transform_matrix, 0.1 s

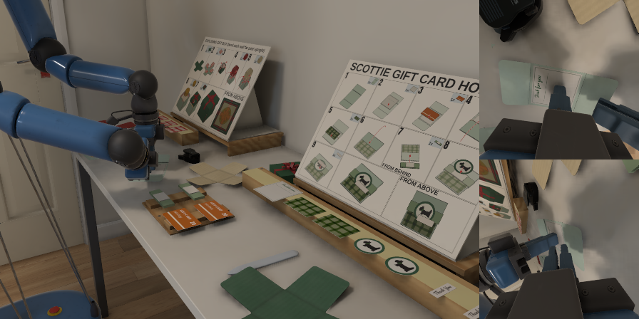R 451 -96 37, 10 84 -53, -6 -53 -85, 8. L 458 -27 14, 0 0 -100, -11 -99 0, 0. Base. Camera 536 -1185 452, 14 93 -35, 99 -15 -1
right matrix: 0.994 -0.060 0.096 0.451 -0.113 -0.527 0.842 -0.096 0.000 -0.847 -0.531 0.037; gripper: 0.008
left matrix: 0.994 -0.112 0.001 0.458 -0.112 -0.994 0.002 -0.027 0.001 -0.002 -1.000 0.014; gripper: 0.000
base: 0.000 0.000 0.000

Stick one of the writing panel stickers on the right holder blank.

right matrix: 0.994 -0.060 0.094 0.451 -0.112 -0.527 0.842 -0.096 -0.001 -0.847 -0.531 0.037; gripper: 0.009
left matrix: 0.994 -0.112 0.001 0.458 -0.112 -0.994 -0.001 -0.027 0.001 0.001 -1.000 0.011
